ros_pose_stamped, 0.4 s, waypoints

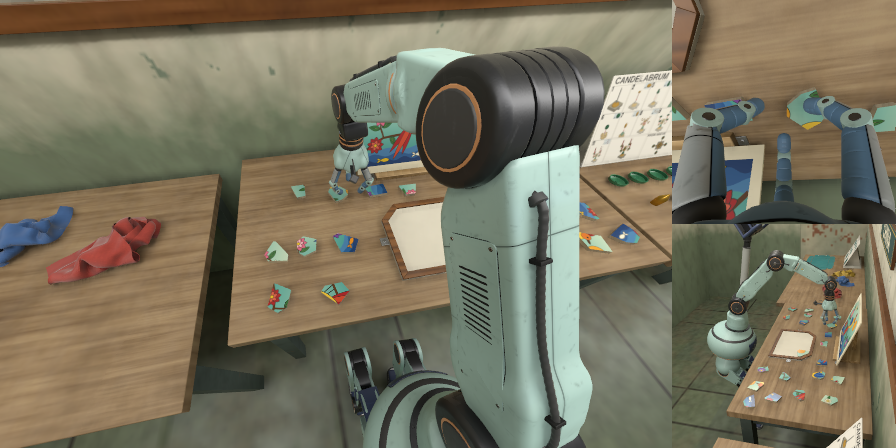R 532 70 56, 1 -3 -100, 60 80 -2, 51, tips 0 -34 146, 29 17 147, -29 17 146. Base. Head -10 55. Camera 50 198 561, 57 -10 -82, -17 -98 0
pose: {position: {x: 0.5316, y: 0.0699, z: 0.0560}, orientation: {x: 0.317, y: 0.948, z: -0.012, w: 0.010}}
gripper: {position: 0.0511}
thumb: {thumb_x: 0.0000, thumb_y: -0.0339, thumb_z: 0.1463}
index: {index_x: 0.0292, index_y: 0.0167, index_z: 0.1467}
middle: {middle_x: -0.0286, middle_y: 0.0167, middle_z: 0.1463}
base: {forward: 0.0000, left: 0.0000, turn_left: 0.000}
head: {pan: -0.176, tilt: 0.958}

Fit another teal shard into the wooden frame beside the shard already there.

pose: {position: {x: 0.5812, y: 0.2151, z: 0.0371}, orientation: {x: 0.204, y: 0.979, z: -0.002, w: 0.000}}
gripper: {position: 0.0514}
thumb: {thumb_x: 0.0000, thumb_y: -0.0341, thumb_z: 0.1464}
index: {index_x: 0.0294, index_y: 0.0164, index_z: 0.1469}
middle: {middle_x: -0.0289, middle_y: 0.0169, middle_z: 0.1464}
head: {pan: -0.174, tilt: 0.959}
